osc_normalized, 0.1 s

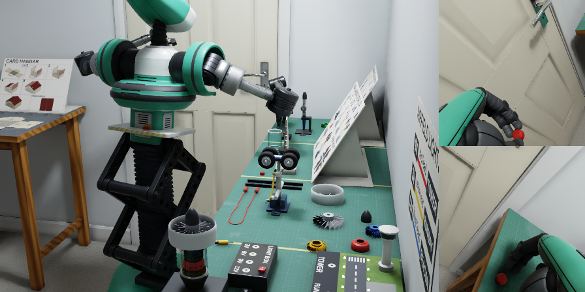R 574 -274 21, 0 -1 -100, 99 14 0, 34, tips 15 22 124, 24 71 125, 7 72 125, -10 40 66, -21 39 60. L 480 217 218, 1 -1 -100, -97 25 -1, 8, tips 15 -35 125, 24 -59 126, 6 -56 125, -10 -42 57, -21 -41 52. Base. Camera -1574 -1200 617, 83 48 -29, 50 -87 -2

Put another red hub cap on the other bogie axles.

[-0.002, 0.009, -0.005, 0.000, 0.000, 0.000, 0.30, 0.000, 0.000, 0.000, 0.000, 0.000, 0.000, 0.000, 0.000, 0.000, 0.000, 0.000, 0.000, 0.000, 0.000, 0.000, 0.000, 0.000, 0.000, 0.000, 0.000, 0.000, 1.00, 0.000, 0.000, 0.000, 0.000, 0.000, 0.000, 0.000, 0.000, 0.000, 0.000, 0.000, 0.000, 0.000, 0.000, 0.000, 0.000, 0.000, 0.000]
